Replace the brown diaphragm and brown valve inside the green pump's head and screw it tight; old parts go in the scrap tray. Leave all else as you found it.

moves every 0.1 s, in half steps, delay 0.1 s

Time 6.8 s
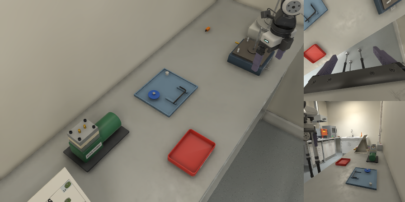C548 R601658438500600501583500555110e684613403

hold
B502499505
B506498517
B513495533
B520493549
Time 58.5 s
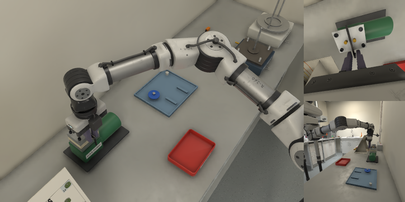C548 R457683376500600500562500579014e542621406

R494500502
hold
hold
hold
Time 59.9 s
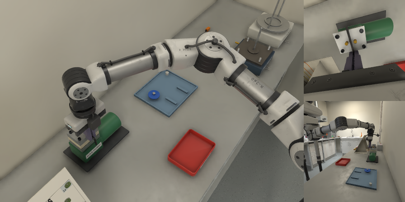C548 R456682376500600500562500579004e541621406

R500466500
R504448505501498502500
R512434511501494502500e516464500
R531442532503482503500e539464520
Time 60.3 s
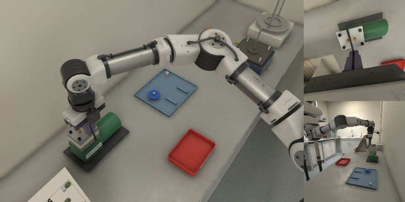C548 R456674377499600500561501579004e542618405

R555464559507468505500e566472544
R574486579509458508500e593484564
R580496584509454508500e600490564
R581500581511452507500e600516564
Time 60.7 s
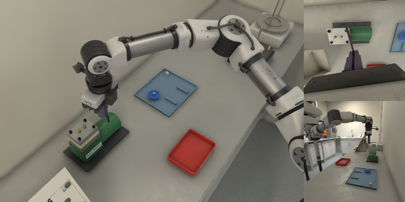C548 R468668389494600504541499591004e554612413

R581500581512452506500e599530559
R580502584512454506500e603528551
R579500585514454504500e605512539
R579500583514454504500e608508529
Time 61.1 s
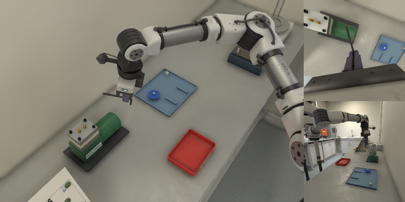C548 R484668406487599510510491599004e575616425

R579500583515454503500e608512523
R579500583515454503500e611514516
R579500583517454502500e611516511
R581500581517454502500e608518503
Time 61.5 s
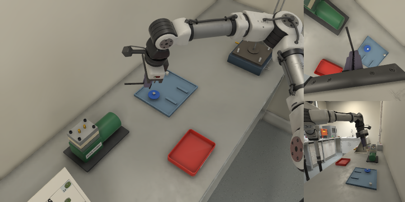C548 R500668422480597515478480596004e597619430

R579500583520454502500e606520497
R579500583520456502500e603522491
R579502583521456501500e600526487
R577514580520458499500e591532483
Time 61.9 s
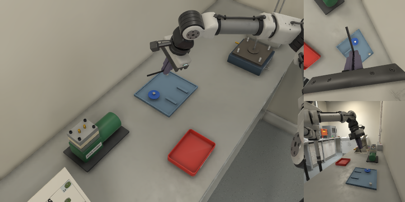C548 R516668439473594521451468581004e619623429

R569530573519462498500e583538482
R558552559516468497500e564544484
R543572545512476498500e551548487
R527586527508486501500e534548491
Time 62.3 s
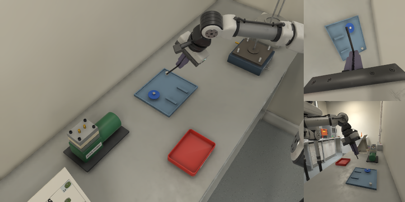C548 R529675452468591525432459561004e636630426

R513592513506492501500
R504588502
R501580502
R501558502
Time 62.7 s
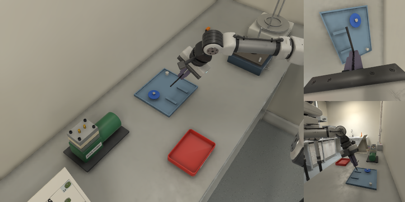C548 R532693455467590527429457556004e641640425

R500528500
hold
hold
hold
hold
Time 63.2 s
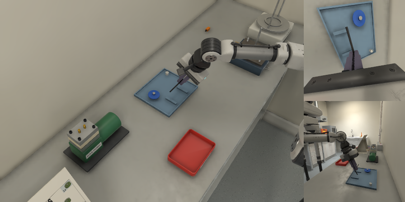C548 R532698455467590527429457557004e641645425

hold
R500512500500500500509
R500522500e500504500
R500526500
R500522500
R500516500
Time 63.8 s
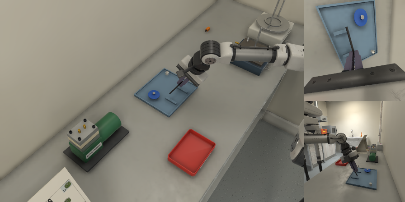C548 R532701455467590527429457557004e640645425

R502512499499500498500
R505510496495500494500
R508510494491500489500
R509510492487500484500
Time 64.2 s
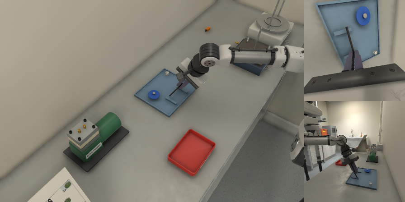C548 R532704455468591525429459557004e640647425

R511510491486500483509
R511512491486500483500
R509512492486500483500
R508514494486500483500
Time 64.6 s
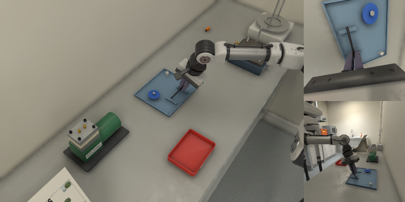C548 R534706453478596517425472560005e636645427

R506514495486500483500
R506514495487500484500
R505512496489500486500e470490511
R503512497489500486500
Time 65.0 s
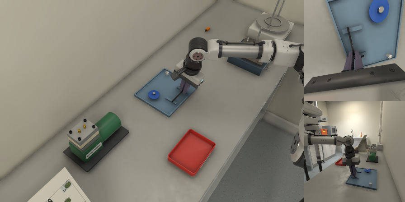C548 R536709452490599508423487562005e630644429

R502510499490500488500
R500508497494500492500
hold
hold
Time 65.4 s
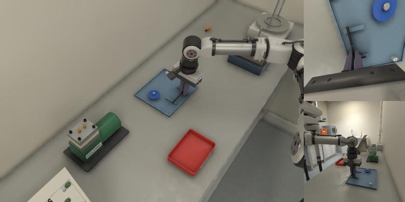C548 R536710452498600502422497563005e625642430

R500506500500500500510
R500506500500500500509
hold
hold
R500490500500502500500
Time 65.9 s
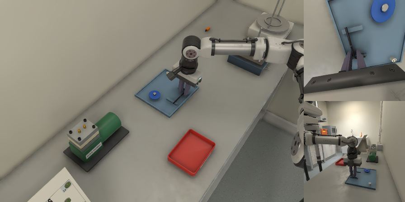C548 R536710452498600502422497562014e625642430

R500462500500506500500
R500424500500510503500
R501396502500516503500e506444495
R500386500500520500500
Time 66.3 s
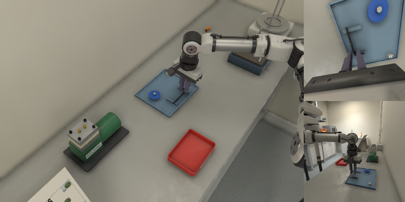C548 R536703452498600502424497565014e625639430

R497382500500522500500
R486388488500530500500e483442495
R469398474497542500500e469440497
R446424451497556500500e450446499
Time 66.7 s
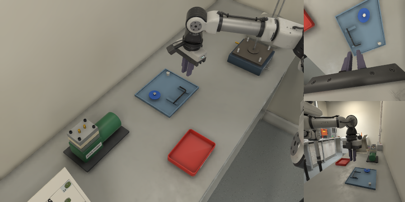C548 R535680451497600502436497577014e625627429

R427458435497566500500e437460502
R416484427500570500500e427468502
R413494424500572500500e420472500
R412498422500572500500e415474496
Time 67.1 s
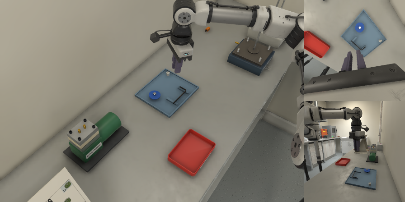C548 R522669439498600501474498596014e613618429

R412500422497572500500e413476493
R410500423498572501500e410476487
R412502422498572501500e409496489
R413500424500572500500e406512488
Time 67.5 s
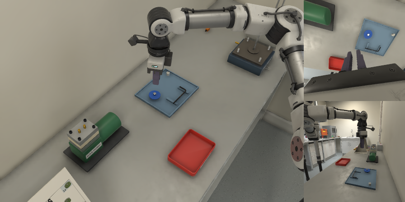C548 R504669424499600501523499597014e595613428

R413500424498572501500e404508482
R410500423500572500500e405494471
R412500422500572500500e405486461
R412500422500572500500e407492457
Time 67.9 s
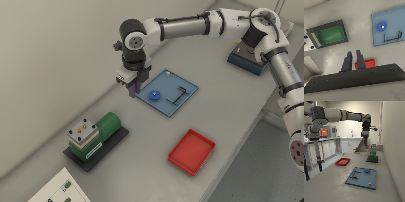C548 R486669408499600501567500574014e576613424

R413500424498574501500e405514458
R412500422498572501500e406518453
R412502422500572500500
R412500422503572500500
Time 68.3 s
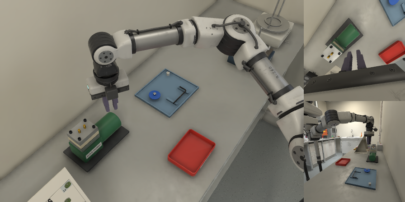C548 R469669392500600500595500533014e556614415

R412500422501572502500
R423504433501576502500e428504430
R444512453500586500500e447502443
R467512472501574502500
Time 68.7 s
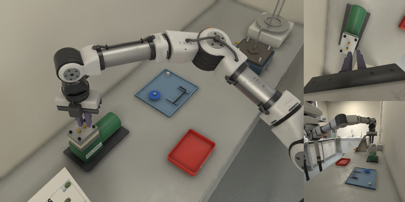C548 R451669377500600500598500483014e539616400

R486508488501540502500
hold
hold
hold
